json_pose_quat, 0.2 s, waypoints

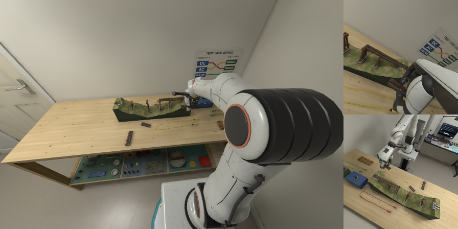R 621 -31 164, 1 -1 -100, 98 -19 1, 10, tips 25 44 154, 25 89 156, 9 62 97, -14 58 86, -30 57 78. Base. Camera 21 148 726, 69 -7 -72, -10 -99 0
{"arm": {"position": [0.621, -0.031, 0.164], "rotation": [0.004, 0.771, 0.637, 0.000], "gripper": 0.010, "thumb": [0.025, 0.044, 0.154], "index": [0.025, 0.089, 0.156], "middle": [0.009, 0.062, 0.097], "ring": [-0.014, 0.058, 0.086], "little": [-0.030, 0.057, 0.078]}, "base": [0.000, 0.000, 0.000]}

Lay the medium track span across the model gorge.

{"arm": {"position": [0.645, 0.016, 0.179], "rotation": [0.000, 0.760, 0.650, 0.005], "gripper": 0.000, "thumb": [0.025, 0.048, 0.153], "index": [0.026, 0.087, 0.155], "little": [-0.030, 0.056, 0.079]}}
